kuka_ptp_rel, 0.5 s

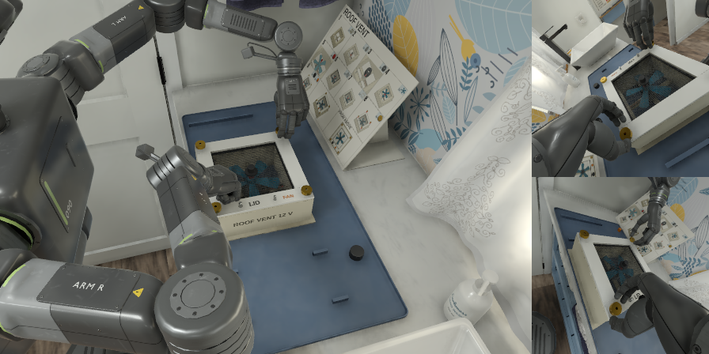R joints 102 22 -103 128 59 -60 71, 324 49 120, -2 0 -100, 69 73 -2, 30, tips 15 24 124, 24 69 126, 7 69 125, -10 40 66, -21 40 59. L joints 104 49 -115 72 138 -71 -73, 502 283 122, -9 3 -100, -10 99 4, 30, tips 15 -24 124, 24 -69 125, 7 -69 126, -10 -40 66, -21 -39 59. Torso joints 346. Base. Camera 354 -525 822, 9 67 -74, 99 -12 2

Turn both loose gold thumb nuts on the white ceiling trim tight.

R: PTP_REL {A1 -2.82, A2 2.87, A3 1.05, A4 -11.57, A5 35.83, A6 13.40, A7 -68.19}
R: GRIP(30.3)
L: PTP_REL {A1 11.88, A2 6.24, A3 -13.39, A4 18.51, A5 -17.39, A6 25.26, A7 45.26}
L: GRIP(29.4)
SET_torso({t1 2.9})
